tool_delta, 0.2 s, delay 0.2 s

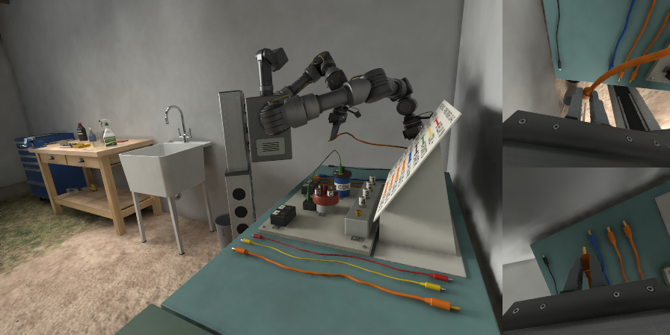R 709 302 1111, 26 94 -21, -66 2 -75, 14. L 400 241 1350, -21 96 17, -62 0 -78, 14. Base. Camera 1237, -2 26 97, 100 9 0

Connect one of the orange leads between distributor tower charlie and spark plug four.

R488569429493462537486 L523555433501538510486 B500500500
